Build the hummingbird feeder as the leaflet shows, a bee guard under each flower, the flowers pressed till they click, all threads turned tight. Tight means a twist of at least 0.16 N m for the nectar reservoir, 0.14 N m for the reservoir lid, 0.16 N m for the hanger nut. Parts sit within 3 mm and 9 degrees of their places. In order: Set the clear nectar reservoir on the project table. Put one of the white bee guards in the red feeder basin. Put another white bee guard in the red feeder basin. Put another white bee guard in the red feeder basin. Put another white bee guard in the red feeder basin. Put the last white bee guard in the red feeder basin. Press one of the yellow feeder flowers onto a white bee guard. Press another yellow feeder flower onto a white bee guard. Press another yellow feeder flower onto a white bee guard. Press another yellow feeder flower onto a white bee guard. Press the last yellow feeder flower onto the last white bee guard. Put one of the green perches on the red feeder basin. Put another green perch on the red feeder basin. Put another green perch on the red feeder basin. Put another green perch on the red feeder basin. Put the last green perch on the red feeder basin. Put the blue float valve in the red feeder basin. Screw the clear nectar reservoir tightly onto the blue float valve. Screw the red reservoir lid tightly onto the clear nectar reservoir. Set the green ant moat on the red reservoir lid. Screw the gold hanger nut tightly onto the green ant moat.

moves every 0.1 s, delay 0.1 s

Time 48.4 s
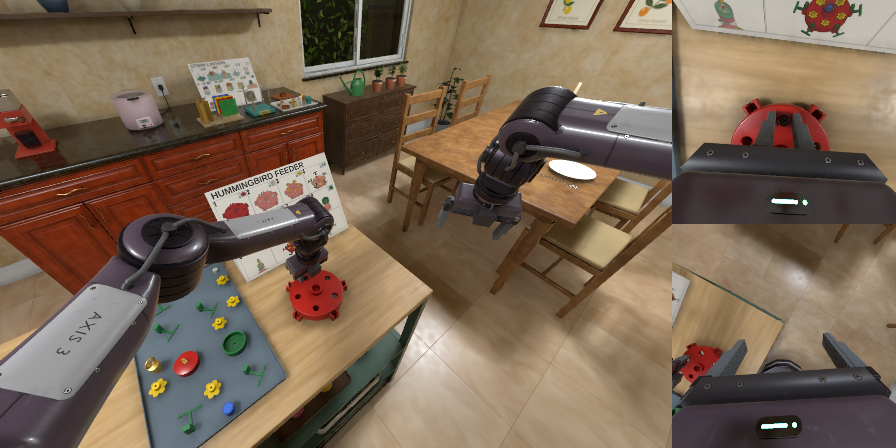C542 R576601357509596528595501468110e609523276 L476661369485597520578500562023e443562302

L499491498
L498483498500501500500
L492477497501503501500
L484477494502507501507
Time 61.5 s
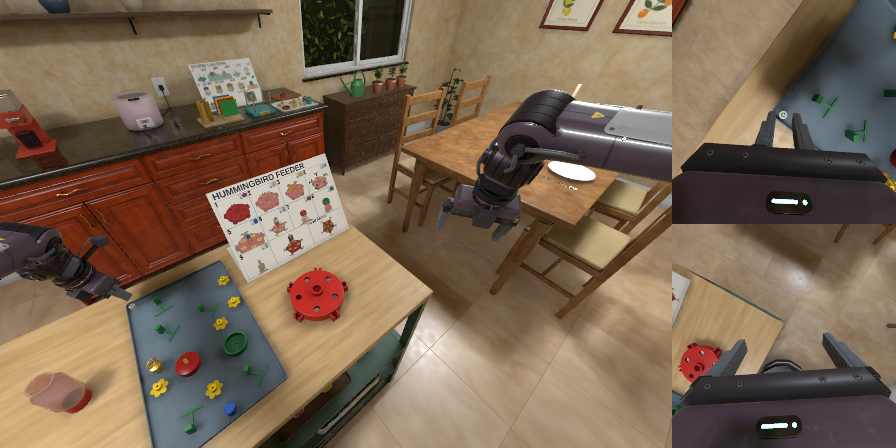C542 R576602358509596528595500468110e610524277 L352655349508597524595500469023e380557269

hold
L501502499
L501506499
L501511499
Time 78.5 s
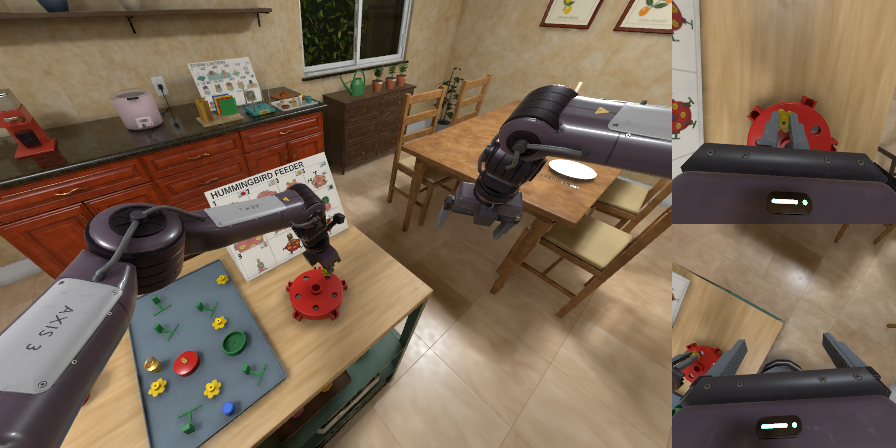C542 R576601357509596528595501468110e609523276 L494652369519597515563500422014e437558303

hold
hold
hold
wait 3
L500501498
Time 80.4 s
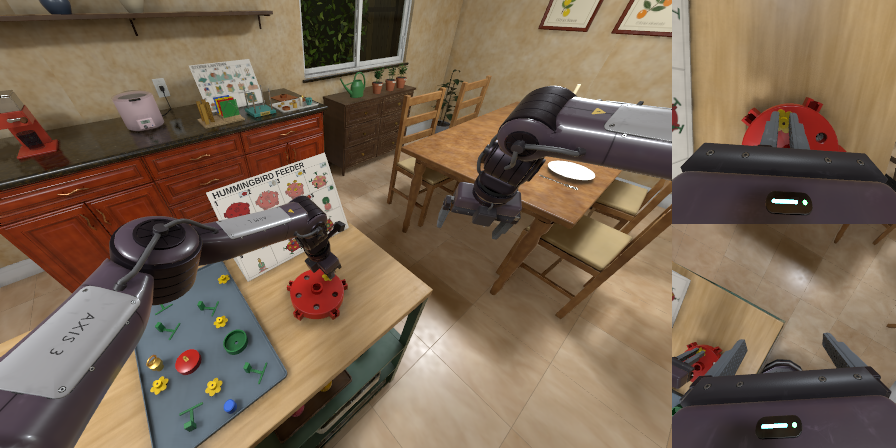C541 R576601359509596528595501468110e609523279 L495660371519597517563501423014e441563304

hold
L499513499
L499510498
L499505498
L499500498
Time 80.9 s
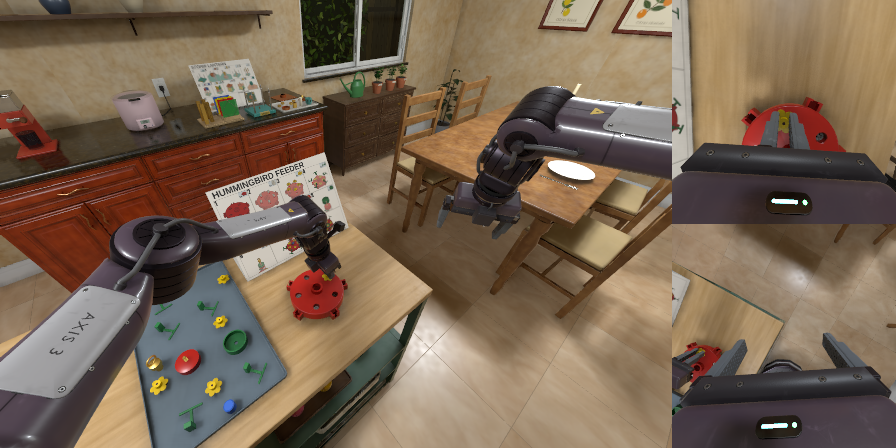C541 R576601359509596528595501468110e609523278 L494659371519597516563500423014e441563304

L499497498
L499495498
L499494497
hold
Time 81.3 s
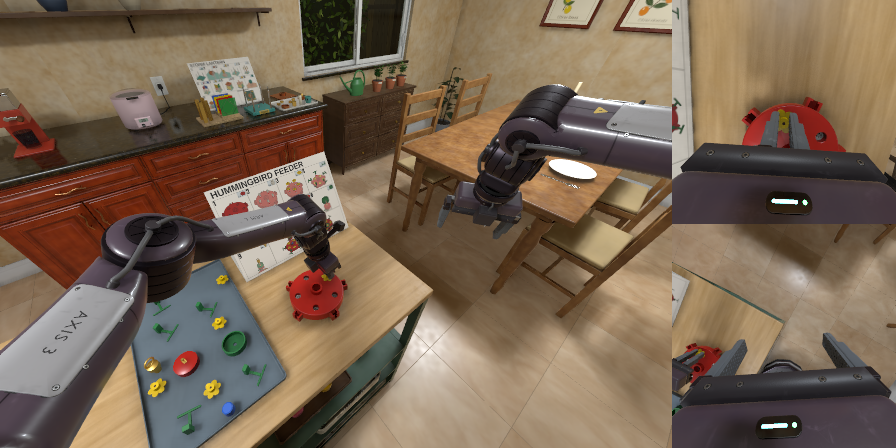C542 R576601358509596528595501468110e609523276 L494659369519597516563500423014e439562302

hold
hold
hold
L499496499
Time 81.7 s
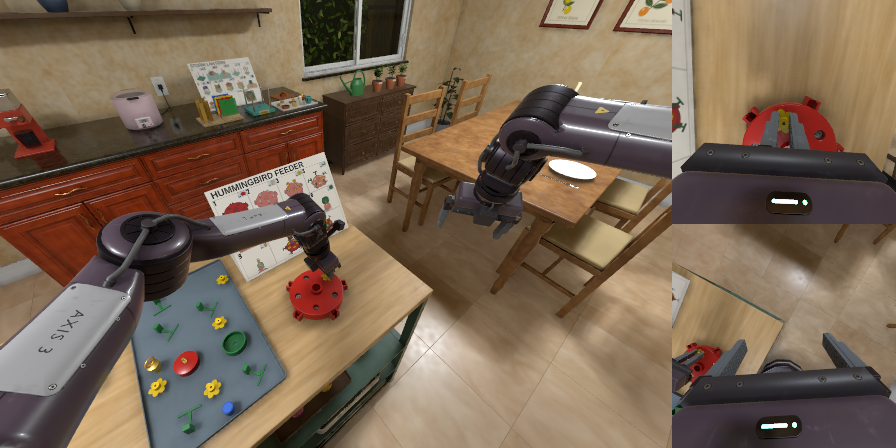C542 R576601357509596528595501468110e609523276 L494658369519597516563500423014e438561302

L499493499499501499500
L498492499
L498494498500500500500
L499497498
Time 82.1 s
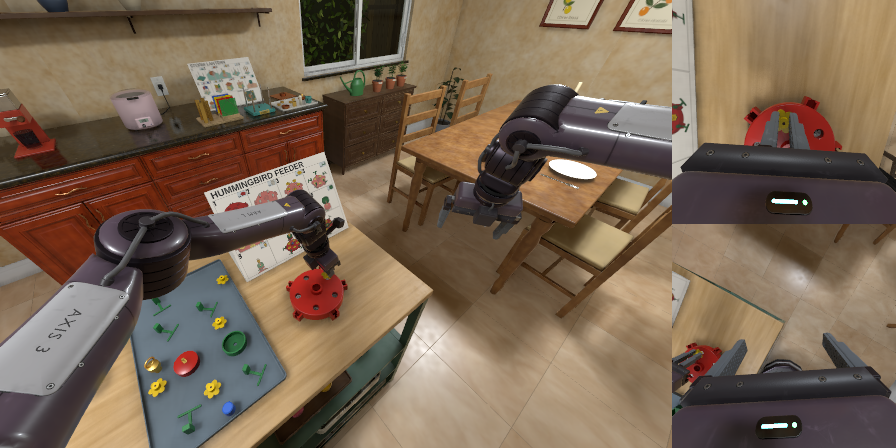C542 R576601357509596528595501468110e609523276 L494656370520597515563499422014e438560302

hold
hold
hold
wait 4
L499500499501500500500
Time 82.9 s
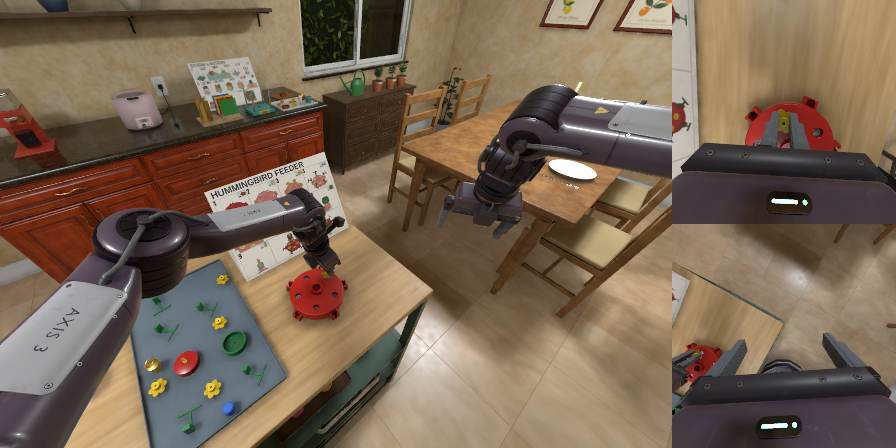C542 R576601357509596528595501468110e609523276 L494655369520597515563499422014e438560302

L499503499
L499506498
L500508498
L500509499
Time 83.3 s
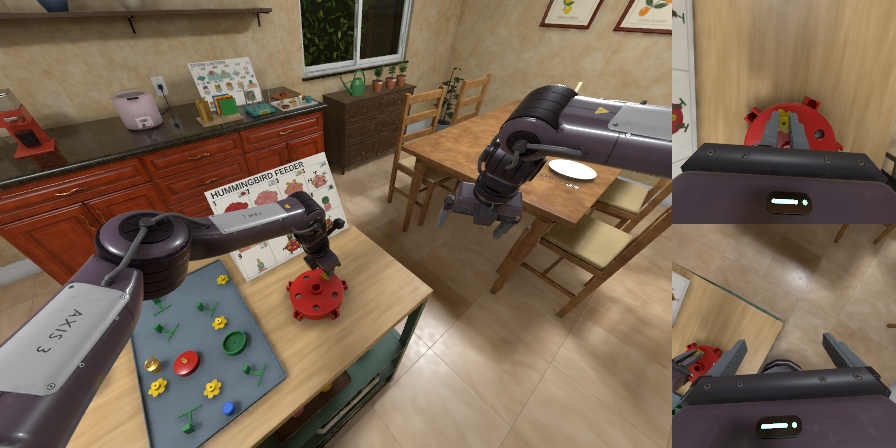C542 R576601357509596528595501468110e609523276 L494657370519597516563500422014e438561302

L500510499
L500511499
L500515499
L500519499
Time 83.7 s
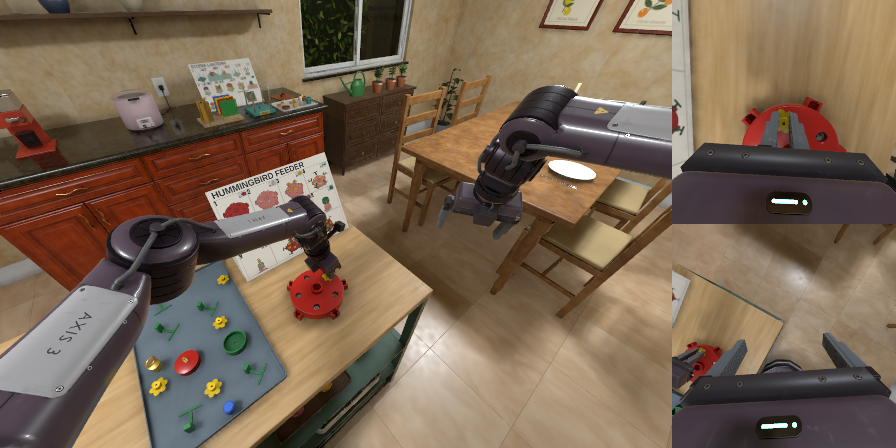C541 R576601358509596528595501468110e609523278 L495660371520597516563501422014e440563304

L500521499
hold
hold
hold
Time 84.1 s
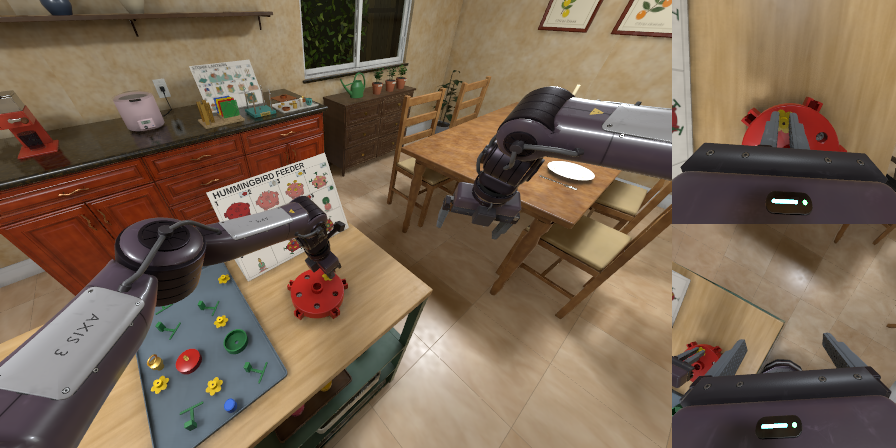C541 R576601359509596528595501468110e609523280 L495660372520597516563500422014e442564305

L500517499
L500513499
L499507499
L499500498
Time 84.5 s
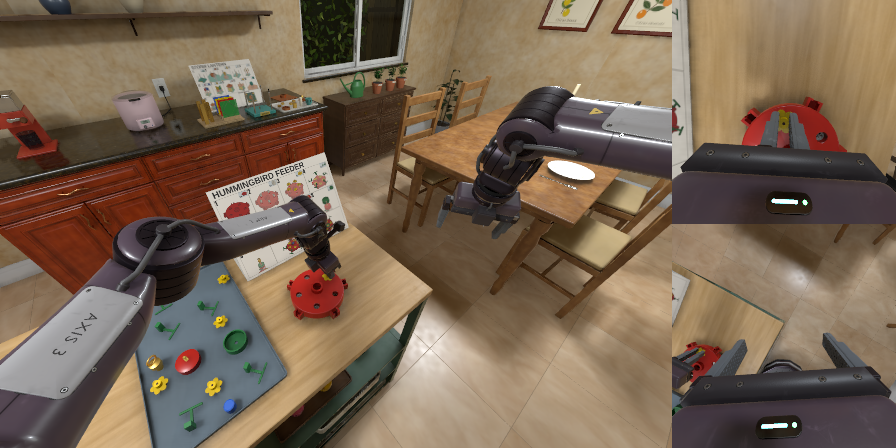C541 R576601359509596528595501468110e609523279 L495660372520597516563500422014e442564304

L499496498
L499493497
hold
hold
